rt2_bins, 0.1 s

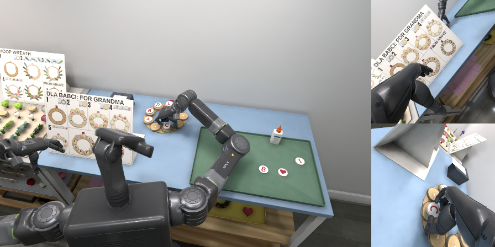R 585 -155 29, 0 0 -100, 39 92 0, 22, tips 16 21 107, 17 71 108, 6 45 63, -10 43 55, -22 42 51. L 340 309 146, 3 -3 -100, -79 61 -4, 96, tips 15 12 123, 21 -106 124, 4 -106 125, -13 -107 122, -28 -104 102. Base. Camera -246 -168 880, 70 -7 -71, -11 -99 -1

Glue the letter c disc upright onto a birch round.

0 129 128 125 128 128 127 237 128 128 128 128 128 128 128 128 128 128 128 128 128 128 128 128 128 128 128 128 128 0 128 128 128 128 128 128 128 128 128 128 128 128 128 128 128 128 128 128
